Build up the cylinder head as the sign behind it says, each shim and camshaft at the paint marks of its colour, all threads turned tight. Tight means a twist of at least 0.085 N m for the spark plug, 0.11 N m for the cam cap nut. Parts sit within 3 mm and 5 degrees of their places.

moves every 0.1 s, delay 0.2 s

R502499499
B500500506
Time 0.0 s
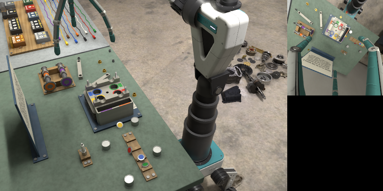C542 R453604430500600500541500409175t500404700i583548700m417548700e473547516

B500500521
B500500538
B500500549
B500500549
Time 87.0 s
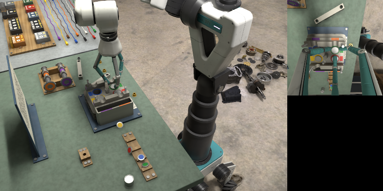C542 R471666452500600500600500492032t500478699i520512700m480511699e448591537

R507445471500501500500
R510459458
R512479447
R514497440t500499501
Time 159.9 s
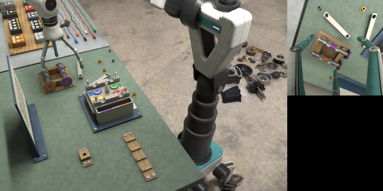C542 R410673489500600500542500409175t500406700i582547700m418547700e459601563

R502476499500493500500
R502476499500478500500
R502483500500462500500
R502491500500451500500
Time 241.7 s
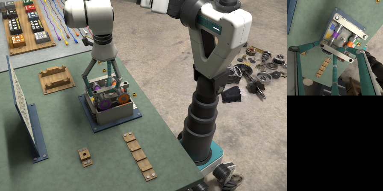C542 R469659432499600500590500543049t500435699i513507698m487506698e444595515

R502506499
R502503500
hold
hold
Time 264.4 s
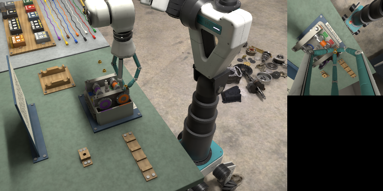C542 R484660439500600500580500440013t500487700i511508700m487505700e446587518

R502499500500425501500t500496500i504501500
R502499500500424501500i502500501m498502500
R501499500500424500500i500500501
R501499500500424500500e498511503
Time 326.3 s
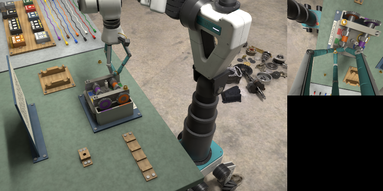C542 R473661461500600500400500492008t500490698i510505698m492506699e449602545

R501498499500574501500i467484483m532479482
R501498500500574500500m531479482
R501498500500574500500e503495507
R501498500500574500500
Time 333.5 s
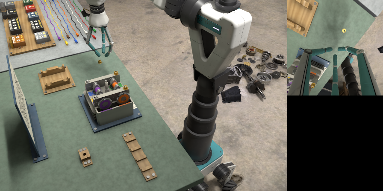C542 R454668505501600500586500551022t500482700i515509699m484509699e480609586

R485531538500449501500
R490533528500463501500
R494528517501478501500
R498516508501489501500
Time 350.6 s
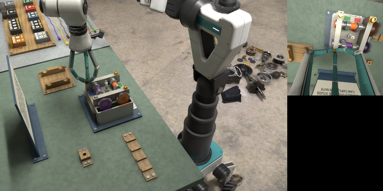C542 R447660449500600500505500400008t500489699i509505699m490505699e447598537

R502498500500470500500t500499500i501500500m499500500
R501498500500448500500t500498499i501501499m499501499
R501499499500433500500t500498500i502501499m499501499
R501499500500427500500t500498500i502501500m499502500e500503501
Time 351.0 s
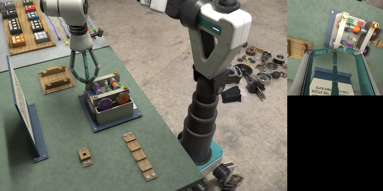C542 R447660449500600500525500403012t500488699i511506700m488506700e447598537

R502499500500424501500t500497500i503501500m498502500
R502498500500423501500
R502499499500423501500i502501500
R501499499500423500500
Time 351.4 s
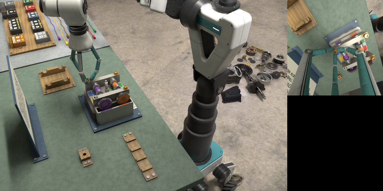C542 R447660449500600500589500455018t500484699i513508700m487508699e447599537

R501499499500424500500t500499501m499500500e500503501
R502499500500424500500
R502499500500423501500
R502499500500423501500
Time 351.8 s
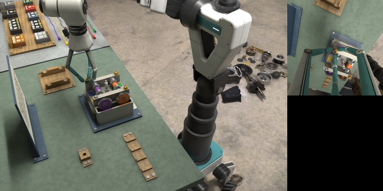C542 R447660449500600500591500541021t500483699i514508699m485508699e447601536

R501499500500423500500e500504501
R502498500500423500500
R502498500500423500500
R502498499500423500500e500504501
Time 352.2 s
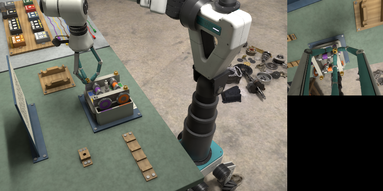C542 R447660449500600500524500597021t500483700i514508699m485508699e446602536

R501499499500424500500
R501499499500424500500
R501499500500424500500e501501504
R502499500500423500500
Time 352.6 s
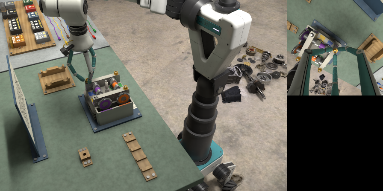C542 R447660449500600500448500586021t500483700i514508699m485508699e446603536

R502499500500423500500
R502499500500423500500
R501499500500423500500
R501498500500427500500
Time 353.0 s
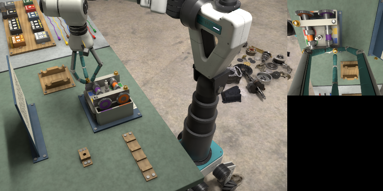C542 R447660449500600500400500502021t500483700i514508699m485508699e446603536

R502499500500448500500
hold
R502499499500490500500
hold
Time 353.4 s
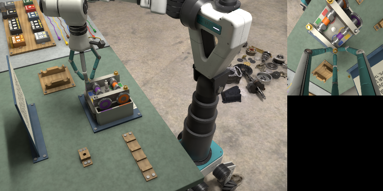C542 R447660449500600500425500433021t500483700i514508699m485508699e446605535

hold
hold
R501499500500504500500t500506500i496498500m504498500
R501499500500507500500e501497504
R501499500500509500500t500506500i496497500m504498500
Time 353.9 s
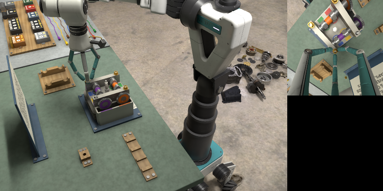C542 R447660449500600500429500430021t500483700i514508699m485508699e446605535

R502498499500513501500t500506500i496497500m504498500
R502498500500531500500t500501500i499500500m504498500
R502498499500551500500t500502499i498499499m501500500
R501499499500567500500t500509496i489494495m510494495
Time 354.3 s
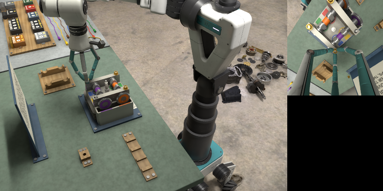C542 R447660449500600500422500437012t500489700i511506700m489506700e446604536

R501499499500573500500t500516494i481490492m517488492e501498503
R501499500500575501500t500517494i480490492m517487492
R501498500500576501500t500518493i479489491m519486491
R501499500500576500500t500520492i477488489m522485489
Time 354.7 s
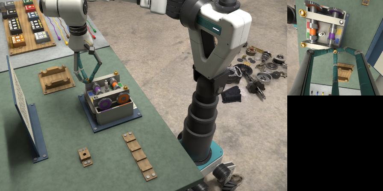C542 R447660449501600500400501500009t500490699i510505699m491507699e446604535

R501499500500576500500t500522491i474486488m524484488e501498503
R501498500500576500500
R502498500500576500500
R502498500500576500500e501497503
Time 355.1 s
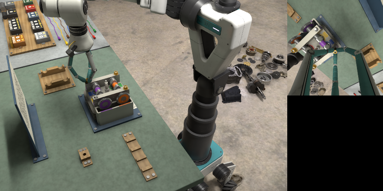C542 R447660449500600500437500577008t500490699i510505699m491506699e446603536

R502498501500575500500
R502498501500575500500
R502498500500576500500
R502498500501576500500t500521492i474487488m523483488e501496502
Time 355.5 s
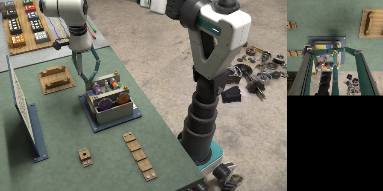C542 R447660449500600500520500598008t500490699i510505699m491506699e446602536

R502498500501576500500
R502498500501576500500
R502499500500576500500t500518493i479489490m520485489
R502498500500576500500t500520492i477487489m523484488e501497502
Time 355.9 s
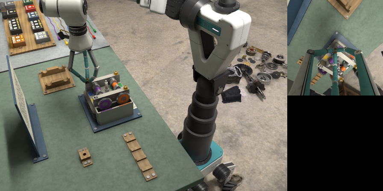C542 R447660449500600500588500547008t500490699i509505699m491506699e447601536

R502498500500576500500t500521491i476486488m525484487
R502498499500576500500
R502498499500576500500i476485488e501497502
R502498499500575500500
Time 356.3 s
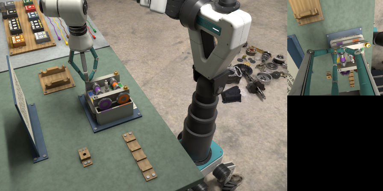C542 R447660449500600500592500461008t500490699i509506699m490505699e447600537

R502498499500571500500
R502498499500551500500
R502498500500528500500t500518494i480488491m521486490
Rt500515495i483490493m517488492
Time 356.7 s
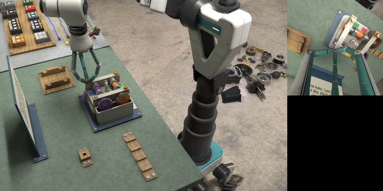C542 R447660449500600500529500404008t500490699i509505699m490505699e447599537

hold
hold
hold
R502498499500497500500t500508498i492495497m509494497
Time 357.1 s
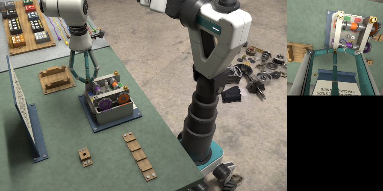C542 R447660449500600500505500400008t500490699i509505699m490505699e447599537

R502498499500491500500t500499500i500499500m500500501
R502499499500472500500i501500500m499500500e501498503
R501499500500452501500t500499500i502501500m499501500
R501499500500438501500t500499500i502501500m499501499
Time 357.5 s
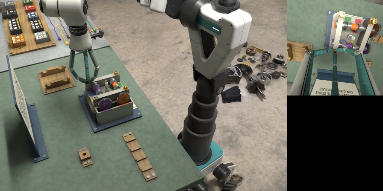C542 R447660449500600500512500401011t500488700i510506700m489505700e447599537

R501499500500432501500t500498499i502501499m498502499
R501499499500430500500t500495499i503502499m497503499
R502499499500429500500i503502500
R502499500500429500500
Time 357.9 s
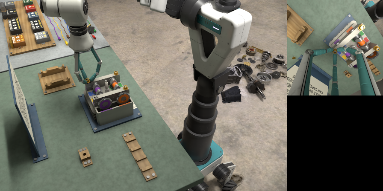C542 R447660449500600500573500432016t500486699i512507699m487507699e447599537

R502499500500429501500t500500501m500500501e500503501
R501498500500429501500
R502499500500429501500
R501498499500429500500e500503501
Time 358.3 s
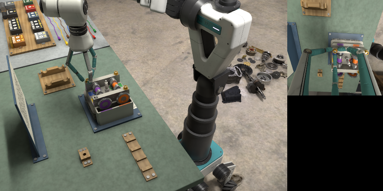C542 R447660449500600500600500508022t500482699i515509699m484509699e447601536

R502499500500429500500
R502499500500429500500
R502499500500429500500e501502503
R501498500500429500500
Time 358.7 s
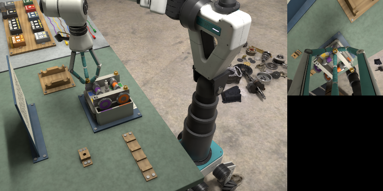C542 R447660449500600500561500579022t500483700i515509699m485508700e446601536

R502498500500429500500
R502500500500429501500
R501500499500429501500
R501499499500429500500
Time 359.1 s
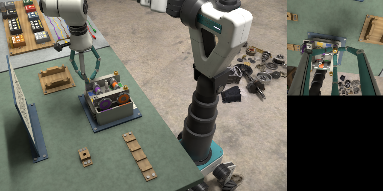C542 R447660449500600500493500600022t500483700i515509699m485508700e446602536

R502498499500429500500e500502502
R502498500500429500500
R501498500500429500500
R501498500500429500500
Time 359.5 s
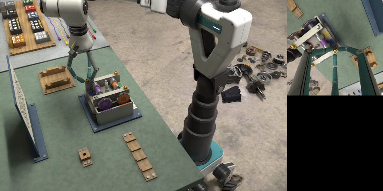C542 R447660449500600500416500554022t500483700i515509699m485508700e446603536

R501499500500429500500e501502503
R502499499500429500500
R502499500500433500500
R502500500500452500500
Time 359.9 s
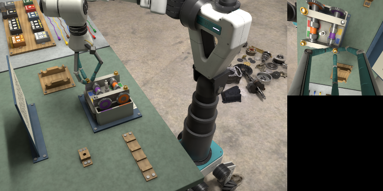C542 R447660449500600500403500474022t500483700i515509699m485508700e446604536

R501499500500474500500
hold
hold
hold
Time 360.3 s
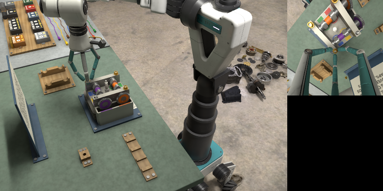C542 R447660449500600500428500430022t500483700i515509699m485508700e446605536

hold
R502499499500503500500t500506499i496498500m505497499
R502499499500507500500
R502499499500509500500t500505500i496497500m505497500
R501499500500513500500t500504500i496497500m504498500
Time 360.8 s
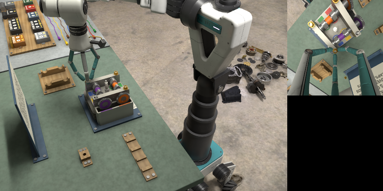C542 R447660449500600500429500430017t500486699i513508699m487507699e446605536

R502499500500531500500t500499500i496497500m500501500
R502499500500551500500t500503499i496498499m505497498e501497504
R502499500500567500500t500511496i487493494m513491494
R501499500501573500500t500516494i481490491m519488491
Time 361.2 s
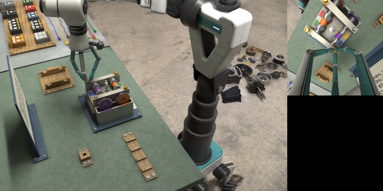C542 R447660449500600500414500449012t500488700i511505700m489507700e446605536

R501499500501575500500m518488492
R501499500500576500500t500516494i479490491m520487491
R501498500500576501500t500517493i476489489m522485490e501498503
R501498500500576501500t500519492i474488488m524484488
